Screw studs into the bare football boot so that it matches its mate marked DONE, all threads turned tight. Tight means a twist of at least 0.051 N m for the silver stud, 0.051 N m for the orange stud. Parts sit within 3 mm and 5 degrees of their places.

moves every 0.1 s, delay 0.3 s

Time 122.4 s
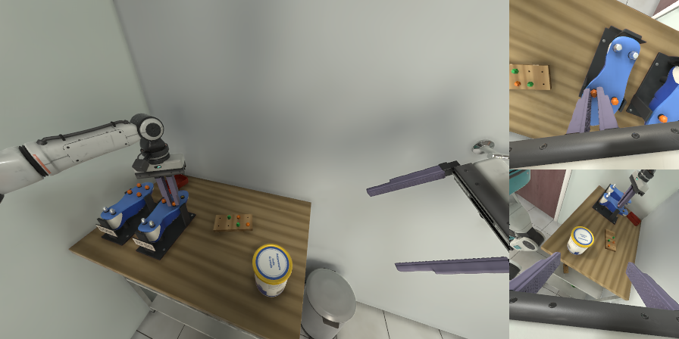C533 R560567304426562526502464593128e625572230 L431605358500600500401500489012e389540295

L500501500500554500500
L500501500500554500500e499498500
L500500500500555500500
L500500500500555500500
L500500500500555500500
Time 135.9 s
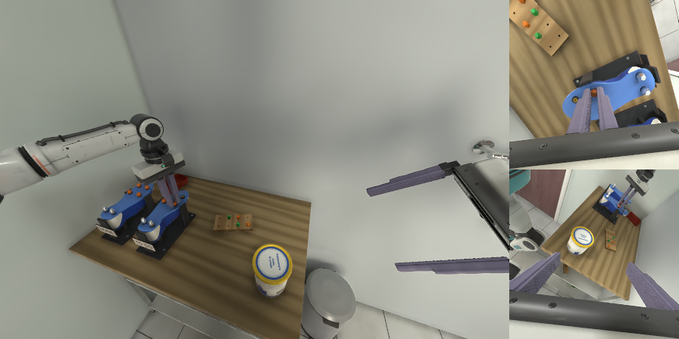C533 R560567304426562526502464593128e625572230 L431605358500600500434500425012e388541295

L500500500500558500500
L500500500500558500500
L500500500500558500500e499499500
L500500500500558500500
L500500500500557500500
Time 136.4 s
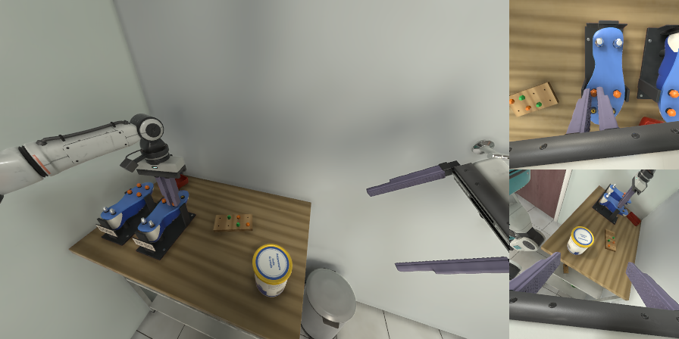C533 R560567304426562526502464593128e625572230 L431605358500600500403500526012e389540295

L500500500500557500500e499499500
L500500500500558500500
L500500500500558500500
L500500500500557500500
L500500500500557500500e499498500
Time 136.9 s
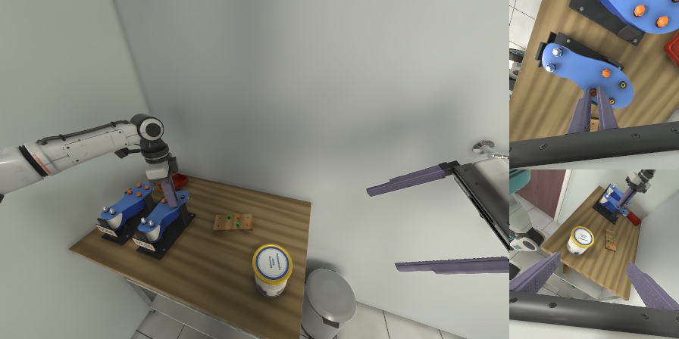C533 R560567304426562526502464593128e625572230 L431605358500600500480500598012e389540295

L500500500500558500500
L500500500500558500500
L500500500500558500500
L500500500500558500500e499498500
L500500500500553500500
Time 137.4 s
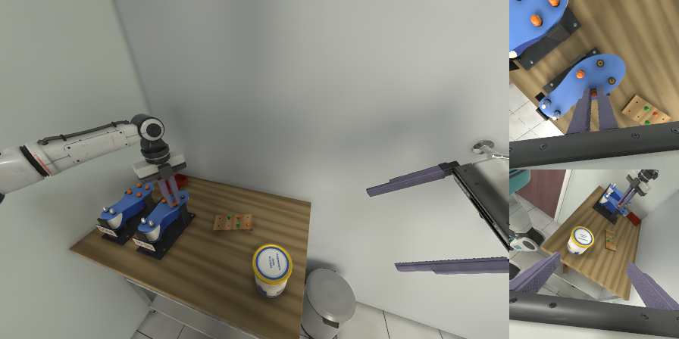C533 R560567304426562526502464593128e625572230 L431606358500600500579500561012e389540295

L500500500500533500500
hold
hold
hold
L500500500500500500510
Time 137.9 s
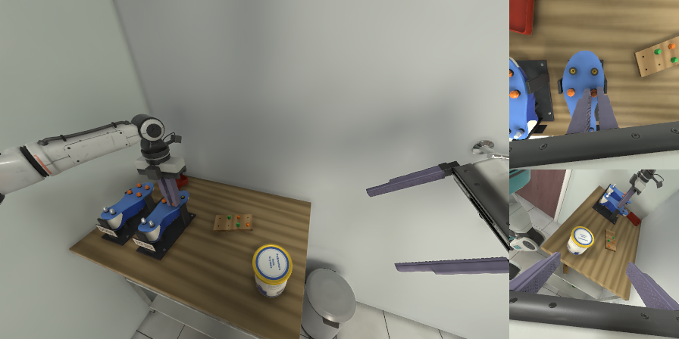C533 R560567304426562526502464593128e625572230 L431606358500600500598500481012e389540295

L500500500500500500508
hold
hold
L500500500500490500500
L500500500500471500500
L500500501500456500500
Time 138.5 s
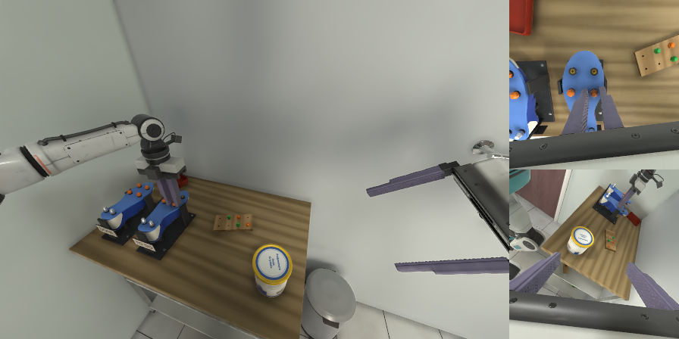C533 R560567304426562526502464593128e625572230 L431606358500600500598500481020e389540295

L500500501500447500500e500498501
L500500500500443500500
L500500500500443500500
L500500500500443500500e499499501
L500500500500442500500
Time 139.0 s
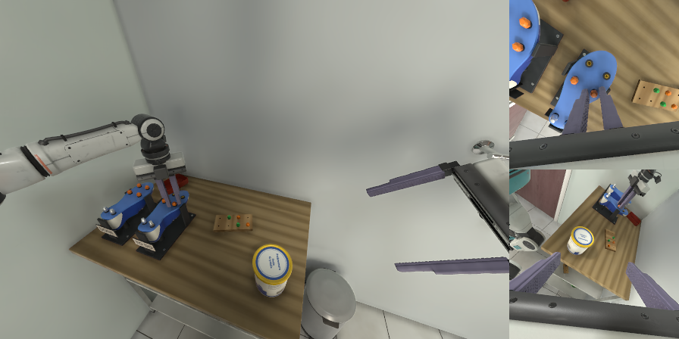C533 R560567304426562526502464593128e625572230 L431606358500600500586500551020e389540296

L500500500500442500500
L500500500500442500500
L500500500500442500500e500498501
L500500500500443500500
L500500500500443500500
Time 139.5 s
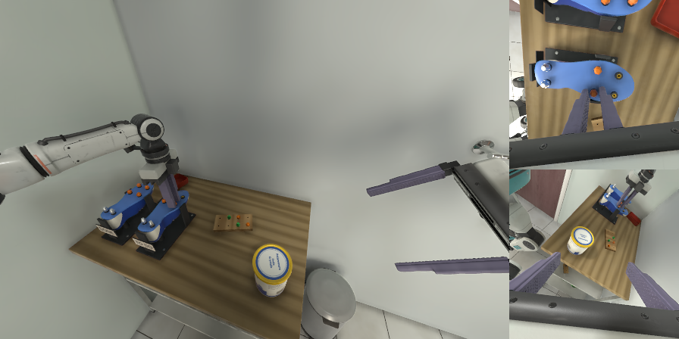C533 R560567304426562526502464593128e625572230 L431606358500600500493500600020e389540295

L500500500500442500500
L500500500500442500500e500498501
L500500499500443500500
L500500500500443500500
L500500500500442500500
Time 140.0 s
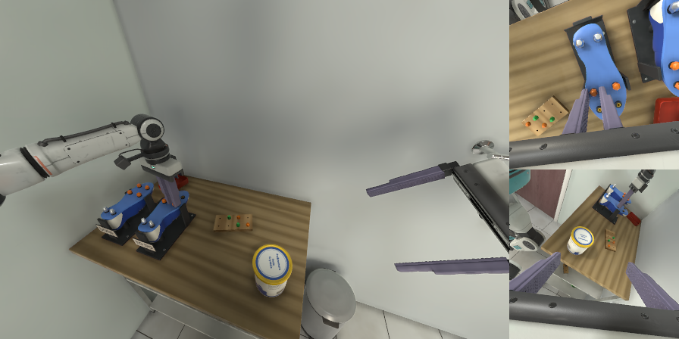C533 R560567304426562526502464593128e625572230 L431606358500600500407500538020e389541295

L500500500500442499500e500499501
L500500500500443499500
L500500500500442500500
L500501500500442500500e500499501
L500500500500443500500
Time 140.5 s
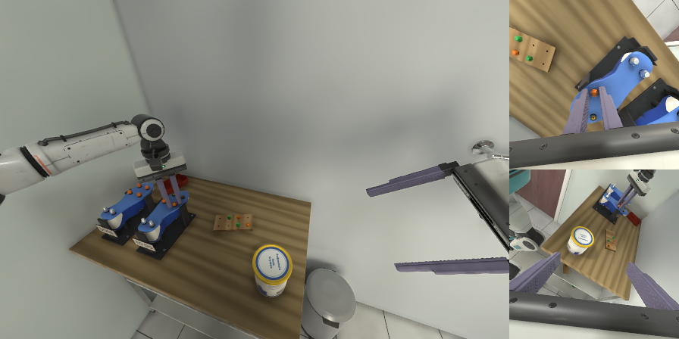C533 R560567304426562526502464593128e625572230 L431606358500600500425500434020e389541295

L500499500500443500500
L500500500500455500500
L500501500500479500500
hold
hold
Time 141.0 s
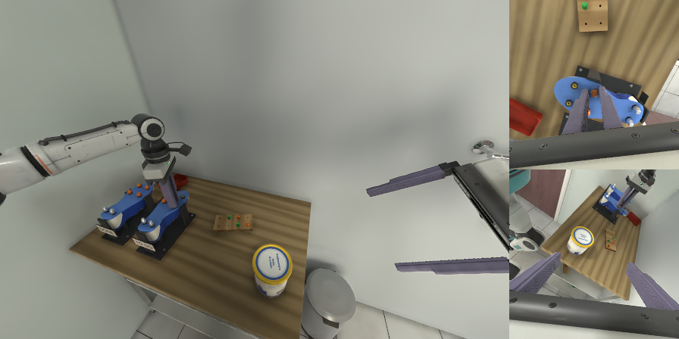C533 R560567304426562526502464593128e625572230 L431606358500600500523500403020e389541296

L500500500500500500489
hold
hold
hold
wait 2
L500500500500503500500
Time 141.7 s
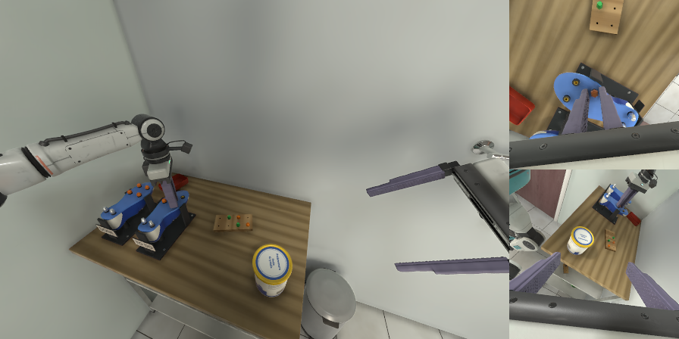C533 R560567304426562526502464593128e625572230 L431606358500600500533500405020e389541296

L500500500500519500497e499497500
L500500500500538500497
L500500500500550500497
L500500500500555500497
L500500500500557500505e500499501
